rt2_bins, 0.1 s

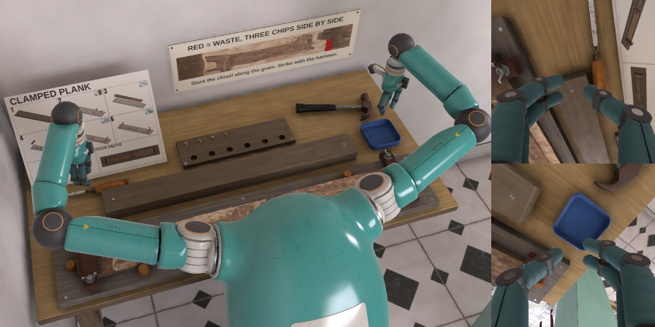R 461 -464 131, -1 -1 -100, 60 -80 0, 24, tips 0 -21 146, 12 20 147, -12 20 147. L 470 463 127, -1 1 -100, 94 -35 -1, 24, tips 0 21 145, 12 -20 147, -12 -20 146. Base. Camera -617 343 1376, 61 -20 -77, -30 -95 0

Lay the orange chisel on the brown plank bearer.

0 128 128 128 128 128 128 207 128 128 128 128 128 128 128 128 128 133 128 127 128 128 133 190 128 132 128 128 124 128 128 124 128 128 128 128
